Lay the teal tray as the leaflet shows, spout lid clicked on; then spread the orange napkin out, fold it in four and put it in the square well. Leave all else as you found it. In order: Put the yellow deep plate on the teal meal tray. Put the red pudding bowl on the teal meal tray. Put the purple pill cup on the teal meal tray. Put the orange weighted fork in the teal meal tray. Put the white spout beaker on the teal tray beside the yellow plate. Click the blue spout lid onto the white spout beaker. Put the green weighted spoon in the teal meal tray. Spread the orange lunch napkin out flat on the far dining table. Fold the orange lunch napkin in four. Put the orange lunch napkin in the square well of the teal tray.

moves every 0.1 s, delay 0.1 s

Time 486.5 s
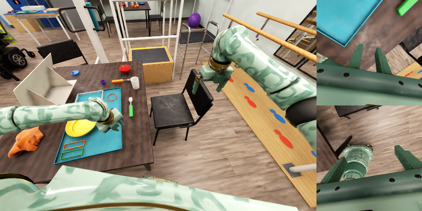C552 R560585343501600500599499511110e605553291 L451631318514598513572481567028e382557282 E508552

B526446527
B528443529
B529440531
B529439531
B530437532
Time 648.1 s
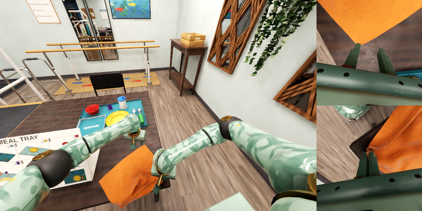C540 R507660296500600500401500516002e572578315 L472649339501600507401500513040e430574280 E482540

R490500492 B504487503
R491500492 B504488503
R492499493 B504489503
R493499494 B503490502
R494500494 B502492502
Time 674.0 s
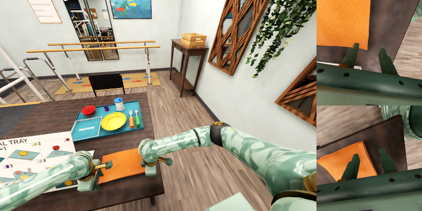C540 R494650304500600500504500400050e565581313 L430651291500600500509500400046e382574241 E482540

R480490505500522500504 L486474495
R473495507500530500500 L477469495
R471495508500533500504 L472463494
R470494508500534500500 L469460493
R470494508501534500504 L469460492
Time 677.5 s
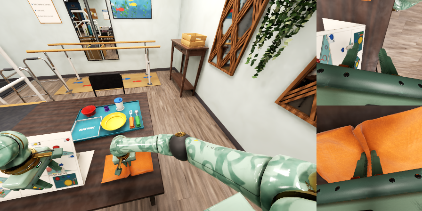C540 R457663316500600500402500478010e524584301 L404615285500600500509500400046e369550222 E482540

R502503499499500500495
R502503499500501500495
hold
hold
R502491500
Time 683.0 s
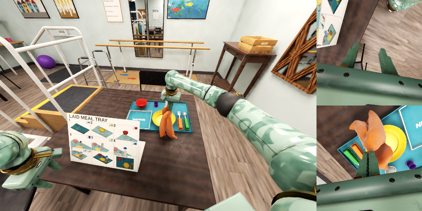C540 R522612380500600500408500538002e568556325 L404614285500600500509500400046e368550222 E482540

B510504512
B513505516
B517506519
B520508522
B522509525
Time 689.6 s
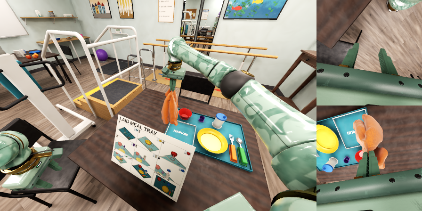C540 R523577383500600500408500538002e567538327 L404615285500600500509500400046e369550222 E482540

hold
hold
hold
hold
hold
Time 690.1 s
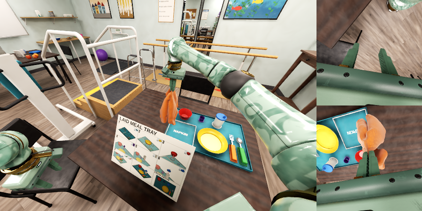C540 R523577383500600500408500538002e566538327 L404615285500600500509500400046e369550222 E482540

hold
hold
hold
hold
hold
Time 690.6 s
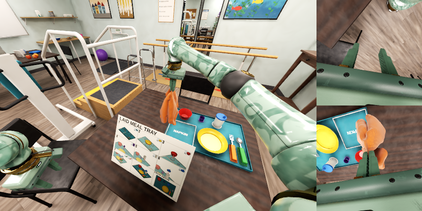C540 R523577383500600500408500538002e566538327 L404615285500600500509500400046e369550222 E482540

hold
hold
hold
hold
B493498492
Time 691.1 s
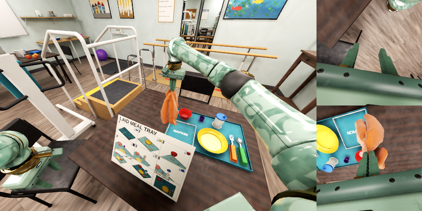C540 R523577383500600500408500538002e567538327 L404615285500600500509500400046e369550222 E482540

B481493476
B466488458
B455485444
B448484436
B446483433
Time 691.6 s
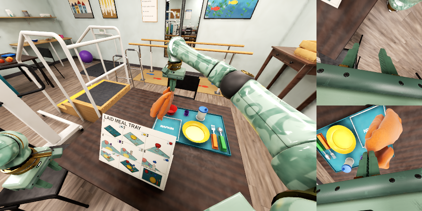C540 R523577383500600500408500538002e566538327 L404614285500600500509500400046e368550222 E482540

B451484439
B459486448
B471490463
R498500501 B485495481
B494496491
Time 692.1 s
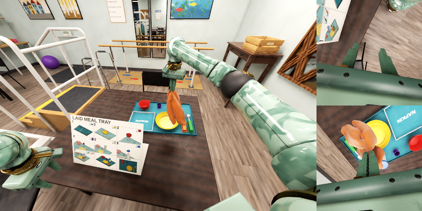C540 R523576383500600501408500538002e566538328 L403614285499600500509500400046e367550223 E482540

B493490486
B486481472
B478473460
B472467450
R502499498500500501500 B469464445
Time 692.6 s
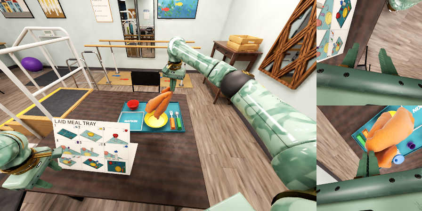C540 R523577383500600500408500538002e566538327 L404614285500600500509500400046e368550222 E482540

B469464443
B469464444
B472467449
B477472457
B483479468
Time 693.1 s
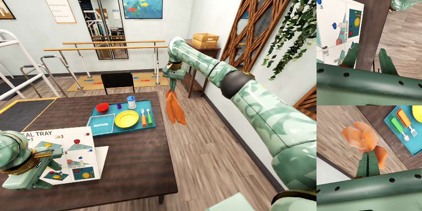C540 R523577383499600500408499538002e566538327 L403614285499600500509500400046e367550222 E482540

B490487481
hold
hold
hold
R500499500
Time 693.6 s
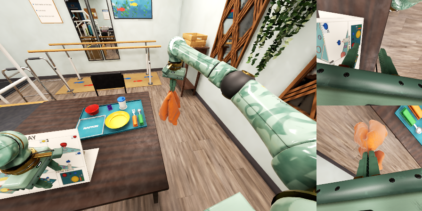C540 R523577383500600500408500538002e567538327 L404615285500600500509500400046e369550222 E482540

hold
hold
hold
hold
hold
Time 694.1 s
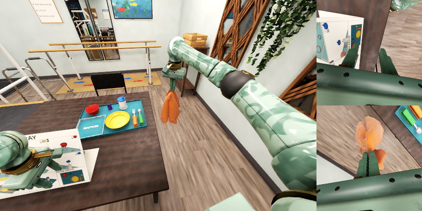C540 R523577383500600500408500538002e567538327 L404615285500600500509500400046e369550222 E482540

hold
hold
hold
hold
hold
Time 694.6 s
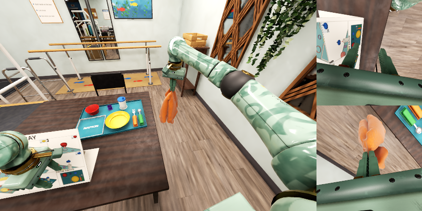C540 R523577383500600500408500538002e567538327 L404615285500600500509500400046e369550222 E482540

hold
hold
hold
hold
hold
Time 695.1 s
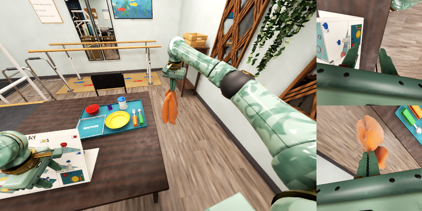C540 R523577383500600500408500538002e567538327 L404615285500600500509500400046e369550222 E482540

hold
hold
hold
hold
hold
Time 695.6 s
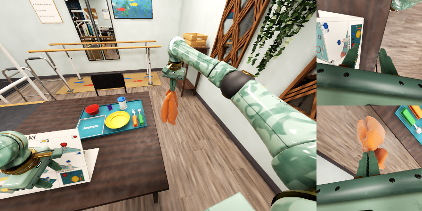C540 R523577383500600500408500538002e567538327 L404615285500600500509500400046e369550222 E482540

hold
hold
hold
hold
R494500488500498500500
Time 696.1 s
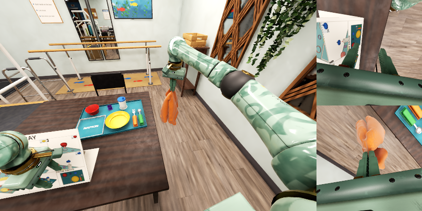C540 R523577383500600500408500538002e567538327 L404615285500600500509500400046e369550222 E482540

R487500475500496500500
R480501462500494500500
R476501455500493500500
R473501451499492500500
R473501450499492500500
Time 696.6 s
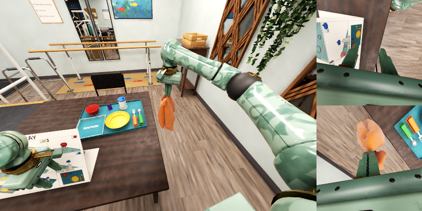C540 R513577364500600501404500528002e573539326 L404615285500600500509500400046e369550222 E482540

R472501450499492500500
R472502450499492500500
R473502450499492501500
R473501450499492501500
R473501449499492500500
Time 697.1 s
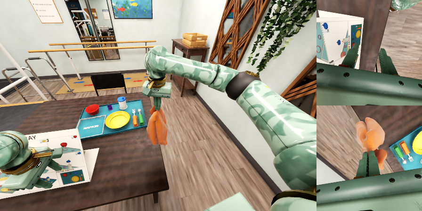C540 R499579339500600501401500514002e570538327 L404615285500600500509500400046e369550222 E482540

R472501449499491500500
R473502449499491500500
R475503451499492500500
R478505451500492500500
R481506453500493501500e472504498
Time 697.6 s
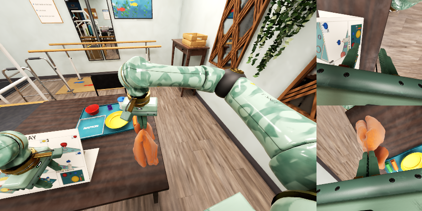C540 R486580314500600500400500499002e556536327 L404615285500600500509500400046e369550222 E482540

R484508455499493501500
R485509456499493500500
R487510456500493500500
R488510457500493500500
R490509462499494500500
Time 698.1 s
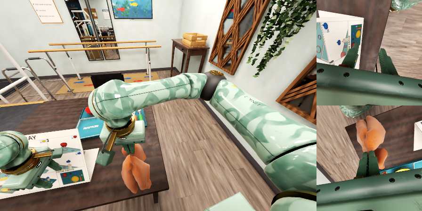C540 R479585291500600501401500487002e542538325 L404615285500600500509500400046e369550222 E482540

R491509470499495500500
R493512493501497501500e491513497
R495516514503499501500e502518500
R496519528504500501500e509520501
R496521533505500501500e511521501
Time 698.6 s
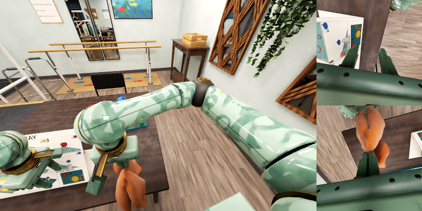C540 R475593290500600503402500482002e538544324 L404614285500600500509500400046e369550222 E482540

R496522534505500501500e510522500
R496523534505500501500e509522499
R495522534506500501500e508522498
R495522534506500501500
R495523533505500501500
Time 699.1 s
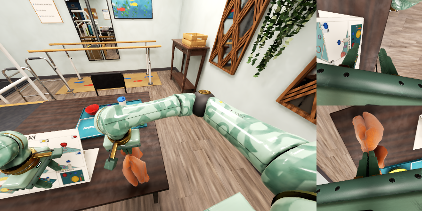C540 R472604308498599512402500483002e542556323 L404614285500600500509500400046e369550222 E482540

R496524533505500501500
R496526533506500501500
R495527534506500502500
R495529534506500502500
R495532534507500502500
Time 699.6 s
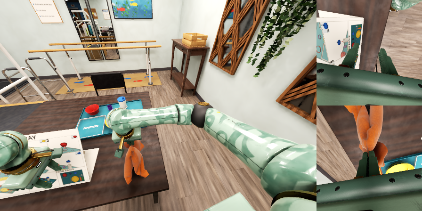C540 R469618325497598521401500483002e544567320 L404614285500600500509500400046e369550222 E482540

R495533533507500501500
R495533534507500501500
R494532534507500502500
R495532533506499502500
R495533533506499502500
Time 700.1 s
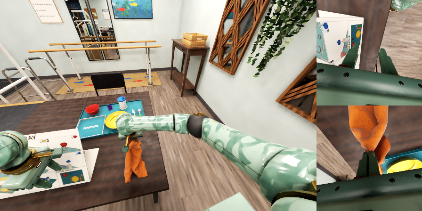C540 R466636343495595531401501483002e541575315 L404614285500600500509500400046e369550222 E482540

R495533533507500502500
R494533534507500502500
R494531533507500502500
R495528530506500501500
R496524524505499501500
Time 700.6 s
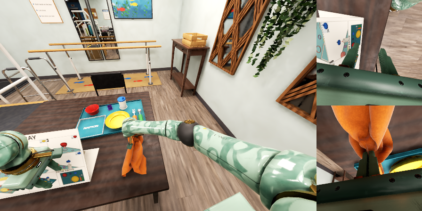C540 R464652359494591540401501483002e529578308 L404614285500600500509500400046e369550222 E482540

R497513515
R499504506502500501500
hold
hold
hold
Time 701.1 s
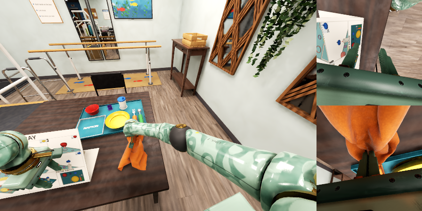C540 R463656363493590543401500483002e524578305 L404614285500600500509500400046e369550222 E482540

R499498500500500500533 L506505503500514500500
R500496499500500500538 L512510506500527500500
R500487496 L516512508500534500500
R501477493 L516512508500535500497
R503469487 L516512508500536501500
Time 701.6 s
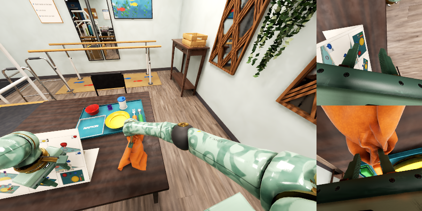C540 R463651362493590543402500483040e529577308 L409619288500600500466500406045e370554227 E482540

R505469483499502501500 L516513508500535501500
R506478482496513506500 L516513508500535500500
R506489482493525511500 L516513508500535500500
R507498480492532512500e509506499 L516513508500535500500
R507501478492533512500 L516512508500535500500
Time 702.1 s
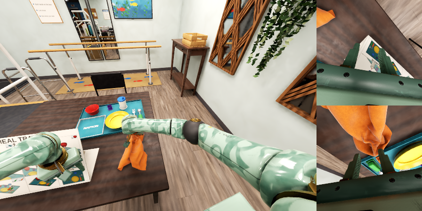C540 R466642353493592538402488512040e539579312 L417626292500600500417499445043e374561235 E482540

R508502478492533511500 L516512508500535500500
R508503477491534510500 L516512508500536500497
R508503478491534509500 L515512508500535500497
R508503478492534509500 L515513507500535500500
R509503478493534508500 L516513508501535500500
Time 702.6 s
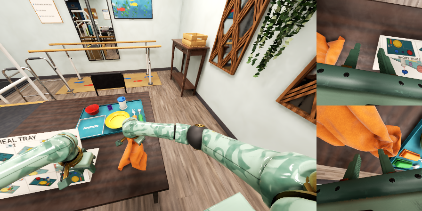C540 R470643342495596528426478563040e542583310 L425632296500600499400500499040e378566241 E482540

R508503478493534507500 L516512508501535500500
R508503477492535507500 L515512508500535500500
R508503477493536506500 L514511507500532500500
R508502477493535505500 L509507505500520500500
R508502478493535504500 L504502501
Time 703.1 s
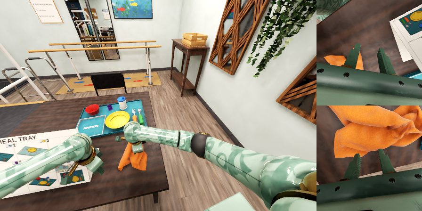C540 R474645330497599517486483598040e547591304 L433639300500600500418500557040e384572247 E482540

R508502478493535504500 L500500499500501500500
R508503478493536503500 L500499499
R508503477493536502500
R508502478494535501500
R508502478494535500500e505507493
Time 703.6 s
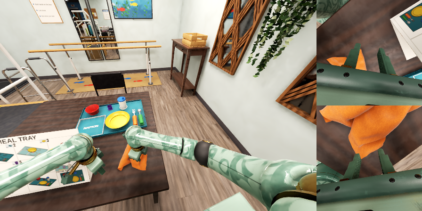C540 R478646319499600506542495590040e549596300 L433639300500600500418500557040e385572247 E482540

R508502480494532499500
R505501487496521499500
hold
hold
L500500500
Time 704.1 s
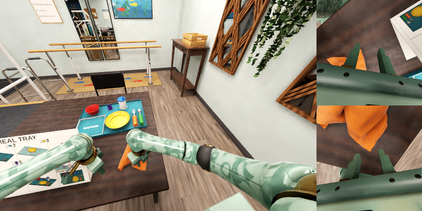C540 R480647313500600500572500569040e551598297 L433639300500600500418500557040e385572247 E482540

R500501499
R501509498500501500500
R502519497
R502525496500501500500
R502525495501501500500
R502522497
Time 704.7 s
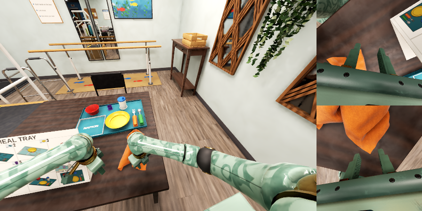C540 R481655312501600499573500568040e551601294 L433639300500600500418500557040e385572247 E482540

R501518499500501501500
R501516499
R501514500500500500500
R500508500
R500503500500500500497
